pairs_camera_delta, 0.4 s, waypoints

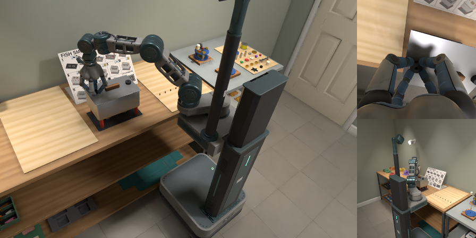R -428 -145 1353, -10 72 68, 99 1 13, 24, tips 0 -21 157, 21 0 156, 0 22 156, -22 0 157. Base. Camera 1063, 9 -73 -68

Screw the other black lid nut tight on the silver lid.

position x=+1 y=-1 z=+0 rotation rx=+1.1 ry=-6.1 rz=-6.2 grip=+10 thumb thumb_x=+0 thumb_y=-6 thumb_z=+1 index index_x=+6 index_y=+0 index_z=+0 middle middle_x=+0 middle_y=+6 middle_z=+0 ring ring_x=-6 ring_y=+0 ring_z=+1 | base forward=+0 left=+0 turn_left=+0.0
